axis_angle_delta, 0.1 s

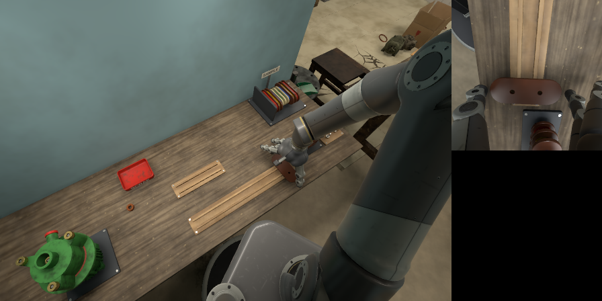R 463 156 32, 0 1 -100, 48 88 1, 152, tips 0 -92 176, 30 124 157, 0 89 178, -30 125 157. Base. Head 29 60. Camera -2 189 846, 44 24 -87, 49 -87 0

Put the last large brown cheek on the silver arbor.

position: 0.0 0.0 -0.3; rotation: 0.23 -0.91 0.35 0.3; thumb: 0.0 0.0 0.0; index: 0.0 0.0 0.0; middle: 0.0 0.0 0.0; ring: 0.0 0.0 0.0
base: 0.0 0.0 0.0
